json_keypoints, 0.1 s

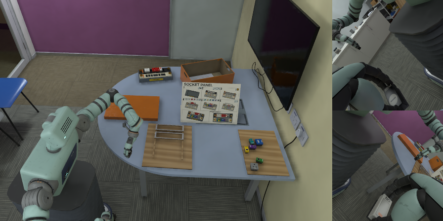R 380 -221 132, 0 0 -100, -17 99 0, 38, tips 12 13 104, 20 63 105, 5 63 105. L 382 219 132, 0 0 -100, 17 98 0, 38, tips 13 -14 104, 19 -65 105, 5 -65 105. Base. Camera 722 -742 1419, -9 72 -68, 99 14 2
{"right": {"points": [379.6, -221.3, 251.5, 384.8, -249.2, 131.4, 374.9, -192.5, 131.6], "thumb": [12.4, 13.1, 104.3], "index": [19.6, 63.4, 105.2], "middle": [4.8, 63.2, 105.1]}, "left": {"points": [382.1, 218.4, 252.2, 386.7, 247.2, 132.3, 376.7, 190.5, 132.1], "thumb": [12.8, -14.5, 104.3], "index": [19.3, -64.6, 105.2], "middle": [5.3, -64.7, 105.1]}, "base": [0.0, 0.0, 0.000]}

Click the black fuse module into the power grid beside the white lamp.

{"right": {"points": [379.4, -221.0, 251.7, 383.4, -241.7, 131.6, 376.1, -199.6, 131.7], "thumb": [15.2, 50.2, 90.4], "index": [17.7, 43.9, 100.1], "middle": [4.4, 43.8, 98.0]}, "left": {"points": [381.9, 218.7, 252.3, 385.3, 240.1, 132.3, 377.9, 197.9, 132.2], "thumb": [16.0, -50.9, 90.2], "index": [17.8, -44.6, 100.3], "middle": [4.6, -44.7, 98.1]}, "base": [-40.6, 37.8, -0.034]}
